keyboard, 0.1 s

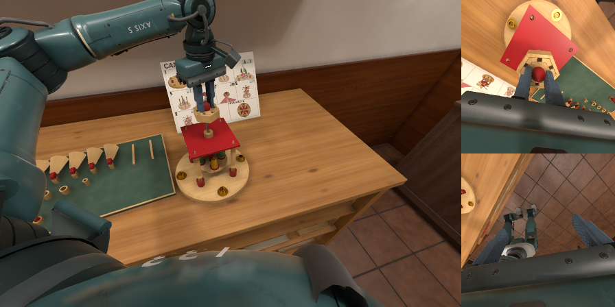R 402 21 138, 0 100 0, 92 0 -39, 110. L -67 267 441, -1 100 0, -72 -1 -69, 22. Base. Head 23 46. Camera 556, 0 72 70, 100 0 0

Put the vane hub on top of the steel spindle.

L> f1 x10
